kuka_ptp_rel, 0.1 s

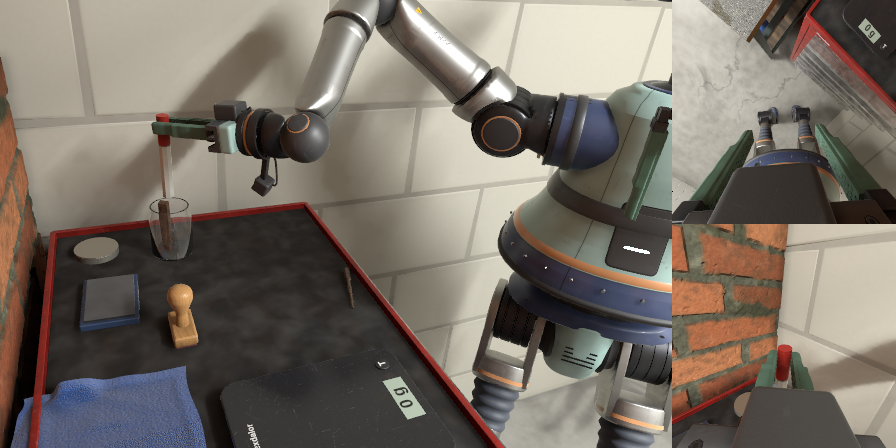R joints -11 129 -19 109 -139 89 -53, 337 -692 214, 0 -99 -11, -100 0 1, 17. L joints 126 8 -87 84 -55 101 -99, 347 -19 240, 0 0 -100, 0 -100 0, 80. Torso joints 363. Camera 955 -184 473, -83 -30 -47, -38 92 7

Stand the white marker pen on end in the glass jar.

R: PTP_REL {A1 -2.39, A2 -1.25, A3 0.60, A4 -0.09, A5 -1.11, A6 0.65, A7 1.84}
R: GRIP(0.0)
